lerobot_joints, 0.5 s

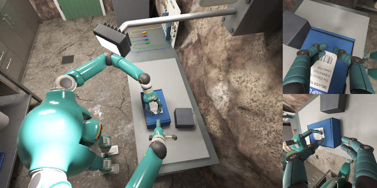R joints 123 57 -118 101 -35 27 -53, 505 -34 203, 22 61 -77, -1 -78 -62, 60, tips 0 -39 145, 12 38 147, -12 38 147. L joints 66 60 -54 101 -84 56 -115, 510 98 120, 21 -61 -76, -95 -30 -2, 17, tips 0 17 146, 12 -15 147, -12 -19 148. Torso joints 488. Base. Camera 396 -276 1005, 4 51 -86, 99 -14 -3
{"right_j1.pos": 123.0, "right_j2.pos": 57.4, "right_j3.pos": -118.1, "right_j4.pos": 101.4, "right_j5.pos": -34.6, "right_j6.pos": 26.8, "right_j7.pos": -52.9, "right_grip.pos": 48, "right_thumb_x.pos": 0.0, "right_thumb_y.pos": -39.2, "right_thumb_z.pos": 145.4, "right_index_x.pos": 11.5, "right_index_y.pos": 38.3, "right_index_z.pos": 147.1, "right_middle_x.pos": -11.5, "right_middle_y.pos": 37.7, "right_middle_z.pos": 146.6, "left_j1.pos": 66.1, "left_j2.pos": 59.9, "left_j3.pos": -53.9, "left_j4.pos": 100.5, "left_j5.pos": -83.7, "left_j6.pos": 56.3, "left_j7.pos": -114.9, "left_grip.pos": 13, "left_thumb_x.pos": 0.0, "left_thumb_y.pos": 17.0, "left_thumb_z.pos": 145.8, "left_index_x.pos": 11.5, "left_index_y.pos": -15.0, "left_index_z.pos": 146.6, "left_middle_x.pos": -11.5, "left_middle_y.pos": -19.0, "left_middle_z.pos": 147.6, "t1.pos": 488.1, "forward.pos": 0.0, "left.pos": 0.0, "turn_left.pos": 0.0}

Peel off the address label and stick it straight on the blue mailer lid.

{"right_j1.pos": 123.3, "right_j2.pos": 57.4, "right_j3.pos": -118.2, "right_j4.pos": 101.5, "right_j5.pos": -34.7, "right_j6.pos": 26.6, "right_j7.pos": -52.7, "right_grip.pos": 48, "right_thumb_x.pos": 0.0, "right_thumb_y.pos": -38.8, "right_thumb_z.pos": 145.0, "right_index_x.pos": 11.5, "right_index_y.pos": 37.9, "right_index_z.pos": 147.1, "right_middle_x.pos": -11.5, "right_middle_y.pos": 38.5, "right_middle_z.pos": 146.2, "left_j1.pos": 65.7, "left_j2.pos": 65.4, "left_j3.pos": -50.3, "left_j4.pos": 102.3, "left_j5.pos": -77.9, "left_j6.pos": 59.7, "left_j7.pos": -117.6, "left_grip.pos": 57, "left_thumb_x.pos": 0.0, "left_thumb_y.pos": 44.5, "left_thumb_z.pos": 145.9, "left_index_x.pos": 11.5, "left_index_y.pos": -42.8, "left_index_z.pos": 146.7, "left_middle_x.pos": -11.5, "left_middle_y.pos": -45.9, "left_middle_z.pos": 146.4, "t1.pos": 488.0, "forward.pos": 0.0, "left.pos": 0.0, "turn_left.pos": 0.0}
